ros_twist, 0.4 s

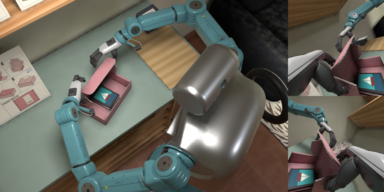R 558 -80 1011, 6 40 -91, 61 71 36, 76, tips 13 0 124, 21 91 125, 4 92 125. L 558 79 1012, 6 -40 -91, -60 72 -36, 77, tips 14 0 124, 21 -91 125, 4 -92 125. Base. Camera 66 464 2191, 19 -38 -90, -87 -50 3

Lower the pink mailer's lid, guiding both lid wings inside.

right_twist: {linear: {x: -0.085, y: 0.012, z: -0.050}, angular: {x: 0.26, y: -0.29, z: 0.39}}
right_gripper: {position: 0.074}
right_thumb: {thumb_x: 0.003, thumb_y: 0.001, thumb_z: 0.001}
right_index: {index_x: 0.000, index_y: 0.000, index_z: 0.000}
right_middle: {middle_x: 0.000, middle_y: 0.000, middle_z: 0.000}
left_twist: {linear: {x: -0.084, y: -0.010, z: -0.051}, angular: {x: -0.24, y: -0.29, z: -0.39}}
left_gripper: {position: 0.074}
left_thumb: {thumb_x: 0.004, thumb_y: -0.005, thumb_z: 0.002}
left_index: {index_x: 0.000, index_y: 0.000, index_z: 0.000}
left_middle: {middle_x: 0.000, middle_y: 0.000, middle_z: 0.000}
cmd_vel: {linear: {x: 0.000, y: 0.000}, angular: {z: 0.000}}
